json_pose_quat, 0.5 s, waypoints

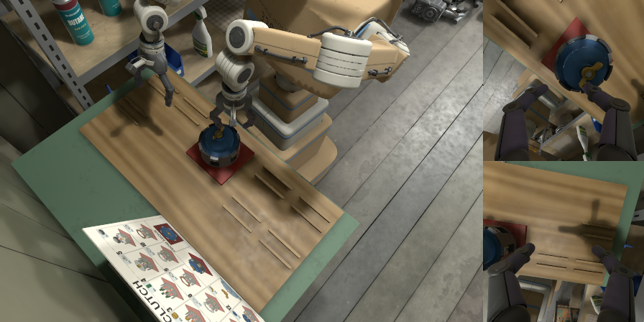R 499 -110 183, 25 6 -97, 22 -98 0, 93, tips 0 -55 146, 0 55 147. L 383 108 157, 1 0 -100, 77 -64 1, 55, tips 0 39 147, 0 -33 146. Base. Camera 711 500 970, -30 -32 -90, -76 65 2
{"right": {"position": [0.499, -0.110, 0.183], "rotation": [0.015, -0.986, -0.110, -0.128], "gripper": 0.093, "thumb": [0.000, -0.055, 0.146], "index": [0.000, 0.055, 0.147]}, "left": {"position": [0.383, 0.108, 0.157], "rotation": [0.001, 0.906, 0.423, 0.007], "gripper": 0.055, "thumb": [0.000, 0.039, 0.147], "index": [0.000, -0.033, 0.146]}, "base": [0.000, 0.000, 0.000]}

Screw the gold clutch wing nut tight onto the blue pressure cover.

{"right": {"position": [0.500, -0.110, 0.183], "rotation": [0.014, -0.986, -0.109, -0.128], "thumb": [0.000, -0.056, 0.146]}, "left": {"position": [0.391, 0.122, 0.173], "rotation": [-0.002, 0.861, 0.509, 0.002], "gripper": 0.042, "thumb": [0.000, 0.030, 0.146], "index": [0.000, -0.028, 0.146]}}
